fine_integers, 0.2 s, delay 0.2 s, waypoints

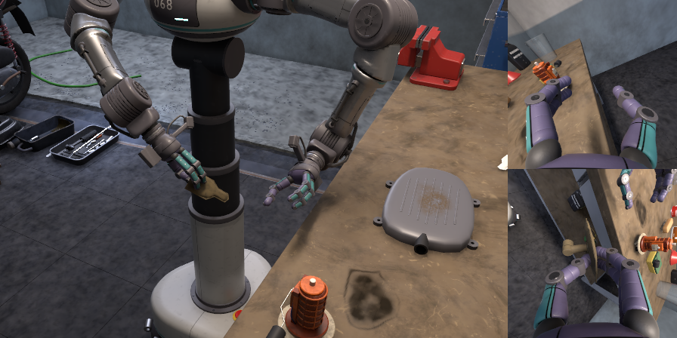R 345 190 93, -9 67 -74, 30 72 62, 1, tips 0 -5 95, 8 7 96, -8 7 97. L 318 334 86, 98 -11 -17, -17 -88 -44, 44, tips 0 28 96, 8 -27 97, -8 -27 97. Camera 890 586 555, -74 -39 -55, -47 88 0
34471,18999,9292,-3756,-27396,-10363,117,0,-532,9462,760,731,9640,-760,699,9652,31784,33401,8644,-21552,6315,-18605,4371,0,2791,9612,760,-2715,9674,-760,-2706,9674

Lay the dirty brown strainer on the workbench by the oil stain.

34498,18980,9287,-3753,-27486,-10371,0,0,2220,7218,760,-2326,6970,-760,-2351,6984,25024,23957,8585,-19685,10071,-18437,4382,0,2863,9647,760,-2785,9674,-760,-2731,9675
